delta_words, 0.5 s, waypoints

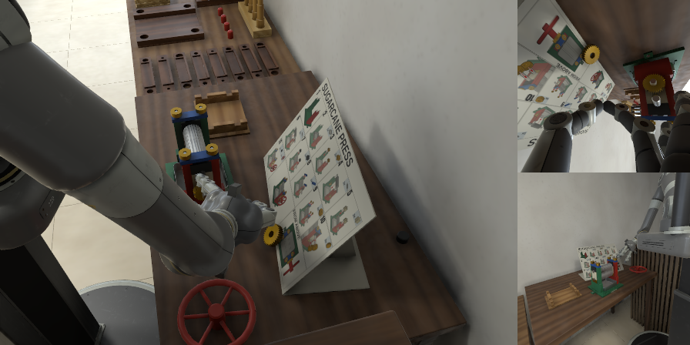R -17 670 537, 25 62 74, -95 0 32, 0, tips 0 -13 176, 30 118 162, 0 8 178, -30 115 165. Base. Camera 845, 0 73 69, 100 0 0

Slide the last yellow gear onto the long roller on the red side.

R right 32 down 1 near 26 tipnear 4 cw 14 tipleft 2 open 64t500468500i500507495m500535500r500507494
